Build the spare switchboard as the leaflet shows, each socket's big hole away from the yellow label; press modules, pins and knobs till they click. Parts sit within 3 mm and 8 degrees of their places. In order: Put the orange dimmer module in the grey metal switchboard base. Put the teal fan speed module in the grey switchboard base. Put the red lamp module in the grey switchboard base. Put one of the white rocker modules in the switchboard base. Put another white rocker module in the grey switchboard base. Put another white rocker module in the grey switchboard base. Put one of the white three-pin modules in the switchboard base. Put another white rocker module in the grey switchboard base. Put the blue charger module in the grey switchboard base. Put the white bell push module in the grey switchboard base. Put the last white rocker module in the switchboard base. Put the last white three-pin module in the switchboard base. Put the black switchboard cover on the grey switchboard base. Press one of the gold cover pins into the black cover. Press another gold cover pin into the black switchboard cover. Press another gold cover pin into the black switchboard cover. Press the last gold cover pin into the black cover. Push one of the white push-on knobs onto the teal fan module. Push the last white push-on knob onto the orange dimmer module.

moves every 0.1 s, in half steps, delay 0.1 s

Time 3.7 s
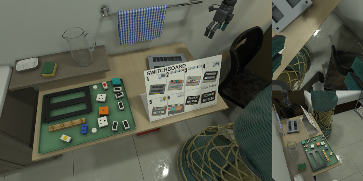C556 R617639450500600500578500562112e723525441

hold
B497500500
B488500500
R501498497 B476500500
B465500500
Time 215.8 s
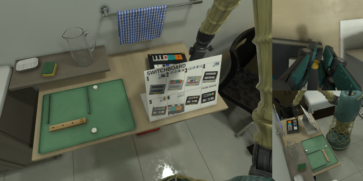C556 R590677421500600500489500401015e571521354

R502504501
hold
hold
hold
hold
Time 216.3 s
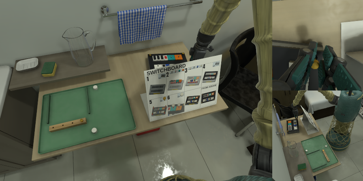C556 R591678421500600500489500401015e572522355

hold
hold
R499498497
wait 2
R499500497
R501502498
R503504499
R503508499
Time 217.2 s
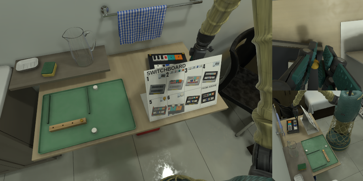C556 R591678421500600500489500401015e572522355

R501510498
R501510498
R501508498e512502508
R500508500e512502508
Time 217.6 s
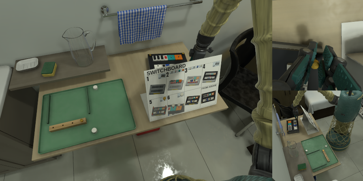C556 R591680421500600500489500401015e572523356

R501510498e505506507
R501512498e501508507
R498512499
R500512500
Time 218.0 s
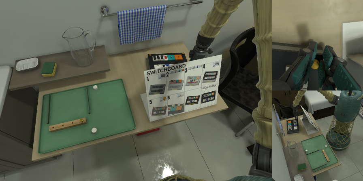C556 R591682421500600500489500401015e574524358

R501512498
R501516498
R500518500
R500516500
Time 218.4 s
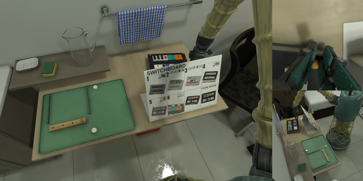C556 R591683421499600500489500401015e575524359

hold
R500500500
hold
hold
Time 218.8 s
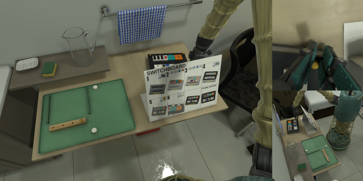C556 R591684421499600500489500401015e575525359

hold
hold
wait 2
R500498500500500500511
hold
